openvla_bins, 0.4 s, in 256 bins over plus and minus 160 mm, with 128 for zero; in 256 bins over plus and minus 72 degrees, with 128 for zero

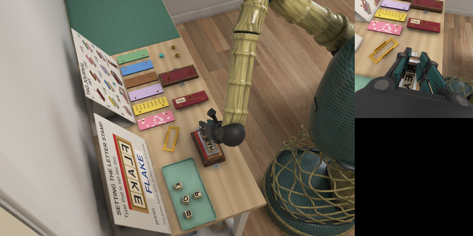R 116 35 1315, -28 -8 96, 95 -17 26, 23. Camera 1203, -6 -58 -81

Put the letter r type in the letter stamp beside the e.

128 131 131 128 128 128 32
